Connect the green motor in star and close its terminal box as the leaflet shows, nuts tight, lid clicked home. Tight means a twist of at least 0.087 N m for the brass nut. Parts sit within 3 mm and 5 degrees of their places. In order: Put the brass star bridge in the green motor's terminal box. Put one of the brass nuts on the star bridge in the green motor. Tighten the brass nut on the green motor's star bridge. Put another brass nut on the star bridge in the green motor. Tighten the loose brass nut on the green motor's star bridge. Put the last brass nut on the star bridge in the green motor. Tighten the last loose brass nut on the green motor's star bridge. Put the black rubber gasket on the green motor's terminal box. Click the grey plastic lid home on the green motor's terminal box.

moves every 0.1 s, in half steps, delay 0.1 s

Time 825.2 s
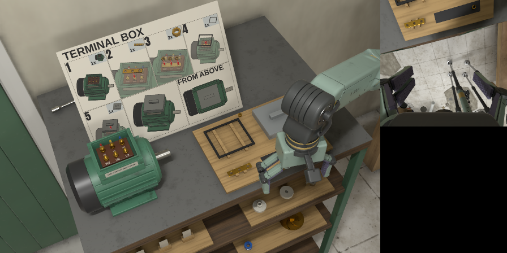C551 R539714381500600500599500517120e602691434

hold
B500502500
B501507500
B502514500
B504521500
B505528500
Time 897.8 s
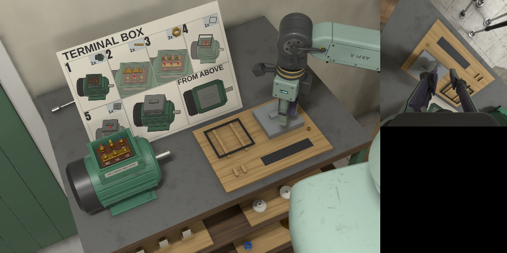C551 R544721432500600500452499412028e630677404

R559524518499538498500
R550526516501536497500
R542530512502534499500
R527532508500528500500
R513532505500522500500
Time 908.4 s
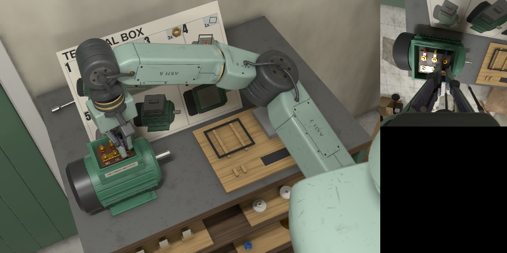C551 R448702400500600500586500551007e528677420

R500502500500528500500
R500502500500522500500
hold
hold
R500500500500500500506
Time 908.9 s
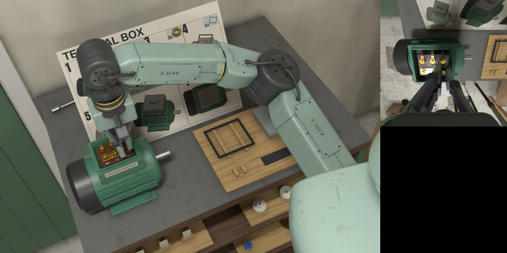C551 R448702400500600500592500538007e529676420

R499498498
R499494498
R499488498500498500540
R499484498500498500540
R499484498500500500540
R494498495500500500540
R489504488500500500540
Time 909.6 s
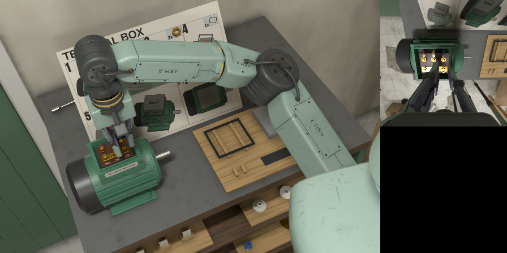C551 R447699400500600500592500539028e527675419

R486506483500500500540
R486504483500500500540
R487504485500500500532
R486504483
R487504485
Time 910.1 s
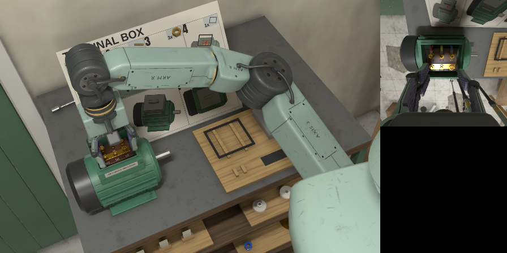C551 R443701395500600500592500539073e524675416

R487506485
R493510490
R498512497
R499510506
R493506507
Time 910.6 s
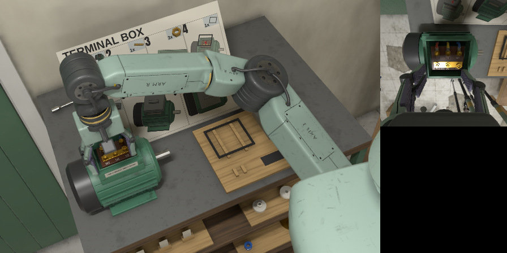C551 R442703393500600500592500539078e522676416

R473502499
R458500488
R467498484
R492496488
R526496502
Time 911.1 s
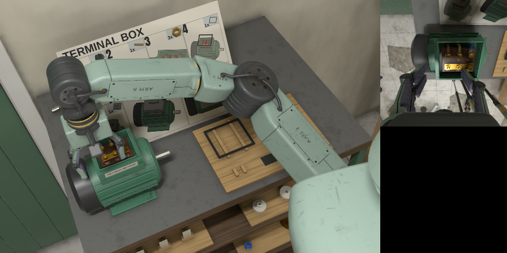C551 R436703391501600500592500539078e517676412

R541496513
R529502517
R502504511
R473504499
R456502489
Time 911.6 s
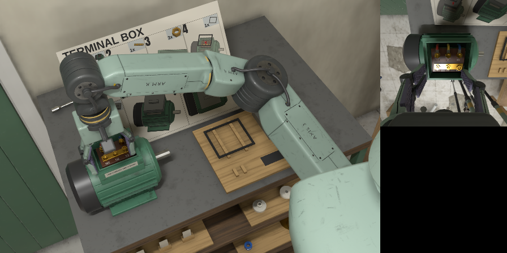C551 R440703394501600500592499539081e520676415

R467498484
R494498487
R527496501
R541496513
R529502517
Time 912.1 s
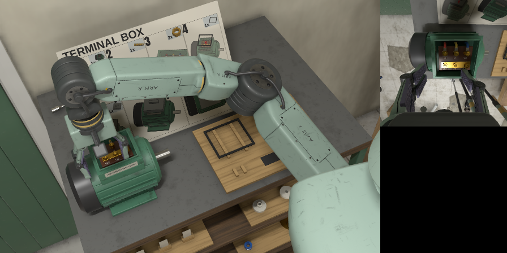C551 R440703393500600500592500539078e521676415

R504504512
R473502499
R456500489
R467498484
R495500489
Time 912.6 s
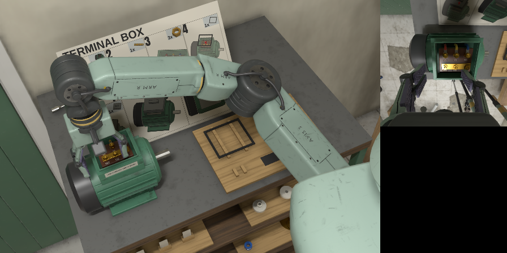C551 R436703392500600500592500538078e517676412

R527498501
R541496513
R529502517
R504504512
R473502499
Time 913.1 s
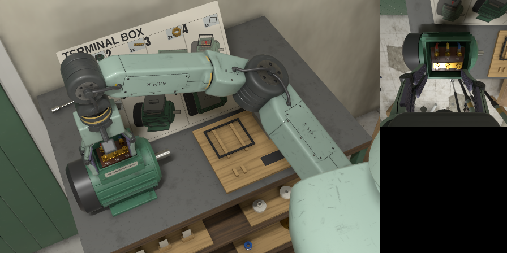C551 R440703394500600500592500539078e522676416

R456500489
R467498484
R495500489
R527498501
R542496512
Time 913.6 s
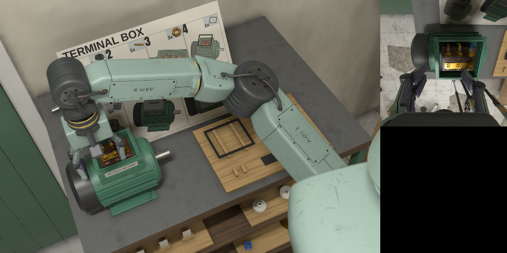C551 R439703392500600500592500539078e519676413

R531498513
R512500504
hold
hold
R498502504
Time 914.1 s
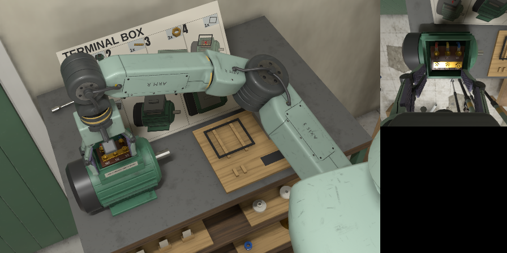C551 R442703393500600500592500539078e522676416

R490506507
R471504500
R456502489
R466498482
R493498490
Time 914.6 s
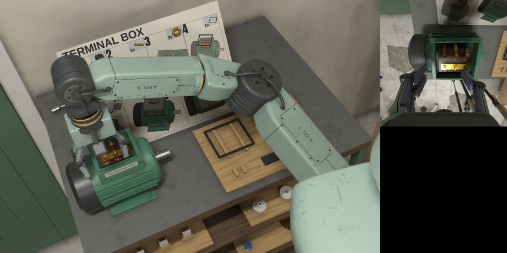C551 R435704391501600500592499538078e517676412

R527496501
R542496512
R529502517
R502504511
R473502499
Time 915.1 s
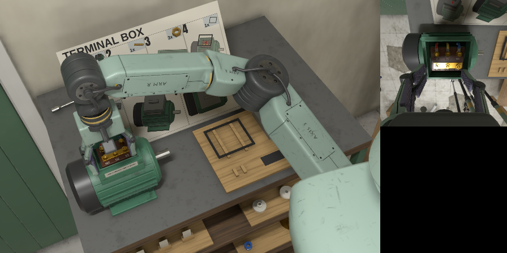C551 R441703394500600500592500539078e522676416

R456502489
R467498484
R495498489
R527496501
R541498513
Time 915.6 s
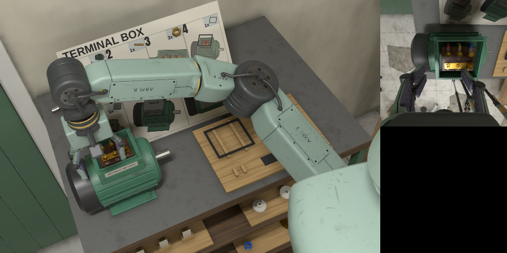C551 R439703392500600500592500539078e519676413

R529502517
R504504512
R473502499
R456502489
R467498484
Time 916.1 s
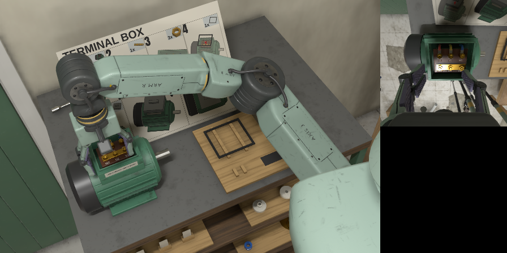C551 R437703392500600500592500538079e518676413

R492498488
R527496501
R541498513
R529502517
R504504512
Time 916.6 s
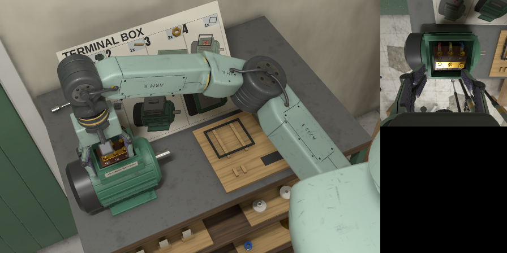C551 R441703393500600500592500539078e522676416

R473502499
R456500489
R467498484
R495498489
R527498501
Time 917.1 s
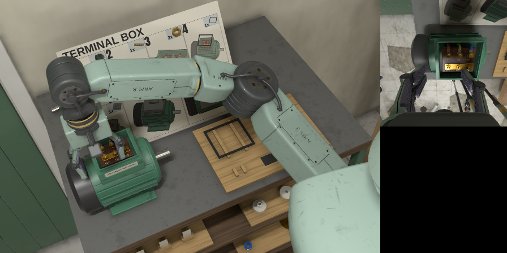C551 R436703391501600500592500539078e517676412

R541498513
R529502517
R504504512
R473502499
R456500489
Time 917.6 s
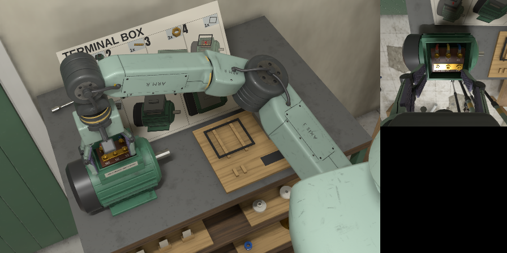C551 R440704394501600500592499539080e521676415

R466498482
R493498490
R527496501
R542496512
R529502517
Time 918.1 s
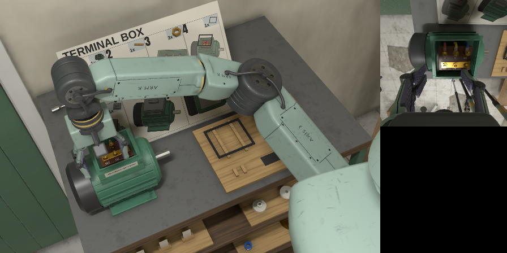C551 R440703393500600500592500539078e521676415

R504504512
R473504499
R456502489
R466498482
R495498489
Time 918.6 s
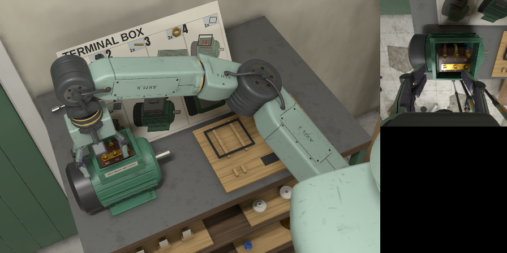C551 R435703391501600500592499538078e517676412

R527498501
R542496512
R530500511
R512500504500500500500
hold
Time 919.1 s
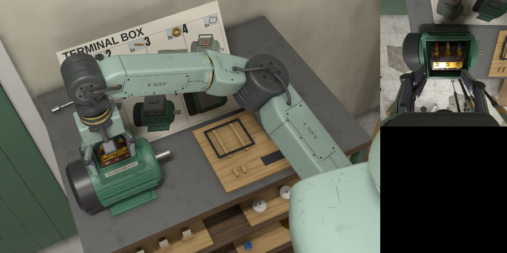C551 R442703393499600500592500539078e523676416

hold
R498502504
R492504506
R471504500
R456502489
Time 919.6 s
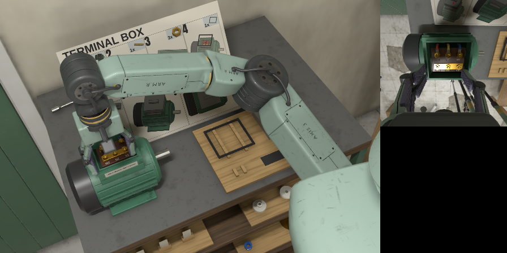C551 R440704394500600500592500539080e521676415

R467498484
R495498489
R527498501
R541496513
R529500517
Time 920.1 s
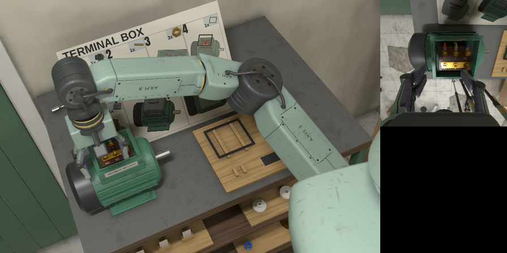C551 R440703393500600500592500539078e521676415

R502504511
R473504499
R456502489
R467498484
R495498489
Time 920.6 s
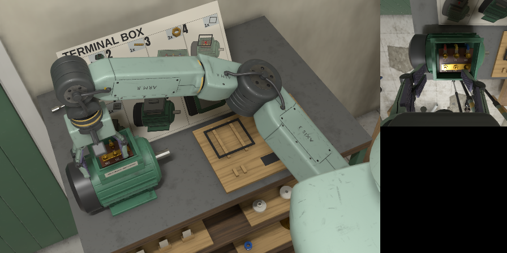C551 R435704392500600500592500538078e517676412

R527496501
R542496512
R529502517
R506504513
R483502500
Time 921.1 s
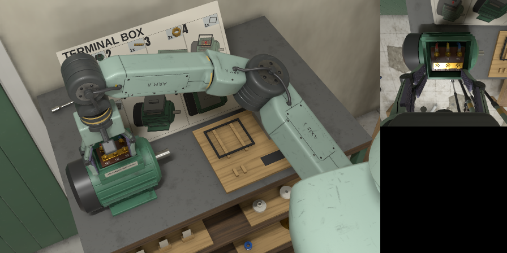C551 R441703394499600500592500539078e522676416

R473502492
R476500490
hold
R504498502
R524494510
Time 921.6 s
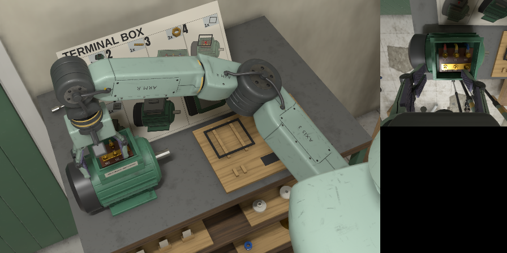C551 R438703392500600500592500539078e519676414

R522488511
R510484510500500500460
R507488510500496500460
R512494511500492500460
R516498513500494500460
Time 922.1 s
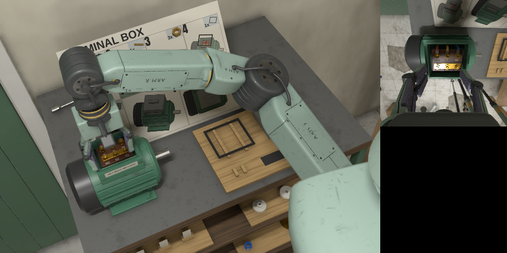C551 R442701396499600500591500541066e523675416

R516498513500498500460
R518498512500500500460
R518498512500500500465
R516498513
R515498511
